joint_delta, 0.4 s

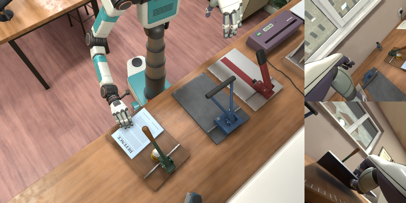R joints -22 24 15 102 -2 18 30, 456 -384 909, 88 1 -47, 47 1 88, 0, tips 15 40 121, 22 55 121, 3 55 122, -13 55 120, -27 54 107. L joints 120 22 -72 100 -95 106 -104, 450 -5 1369, 0 0 -100, -100 0 0, 93, tips 15 10 122, 21 -103 119, 4 -105 123, -13 -106 119, -28 -102 98. Torso joints 469. Camera 878 -479 1939, -41 21 -88, 46 89 0

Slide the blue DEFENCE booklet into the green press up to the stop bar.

R498510497506503480507500t501520490i499491497m501494498r500497499l500500500 L500498499498499499498500
